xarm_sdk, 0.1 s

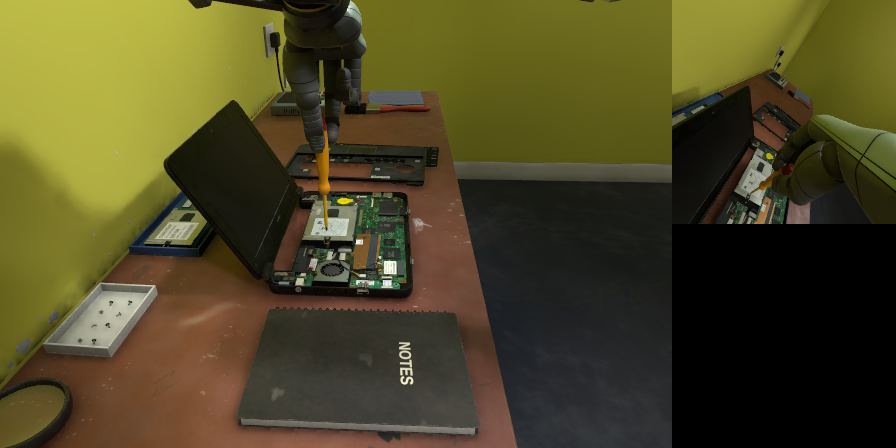R 269 478 172, 4 0 -100, 100 -4 4, 6, tips 20 43 149, 31 67 150, 8 69 150, -14 51 70. Camera -289 379 359, 86 13 -49, 13 -99 -4
arm.set_servo_cartesian([268.6, 478.0, 171.6, 177.7, 0.0, 87.7])
arm.set_gripper_position(42)
arm.move_thumb(20.2, 43.2, 148.6)
arm.move_index(31.4, 66.9, 149.8)
arm.move_middle(8.2, 69.2, 150.0)
arm.move_ring(-13.5, 51.0, 69.5)

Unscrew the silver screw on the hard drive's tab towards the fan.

arm.set_servo_cartesian([268.3, 476.0, 169.4, 177.7, 0.1, 95.9])
arm.set_gripper_position(0)
arm.move_thumb(20.2, 46.7, 147.6)
arm.move_index(30.4, 65.4, 149.8)
arm.move_middle(8.2, 66.8, 148.9)
arm.move_ring(-13.5, 50.4, 69.5)
